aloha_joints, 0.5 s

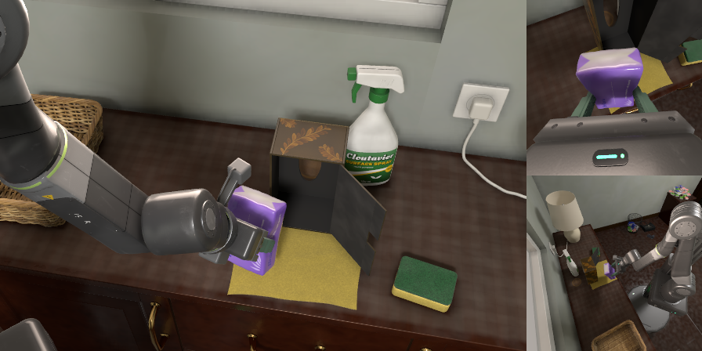R joints 90 34 124 -51 -16 27, 68 -456 924, 21 -53 -82, -90 -44 5, 67. Torso joints 475. Camera -374 -187 1675, 54 -37 -76, -57 -82 0
[1.563, 0.590, 2.156, -0.889, -0.273, 0.473, 0.61, 0.475]

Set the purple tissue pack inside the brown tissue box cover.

[1.882, 0.727, 2.075, -1.264, -0.716, 0.411, 0.60, 0.475]
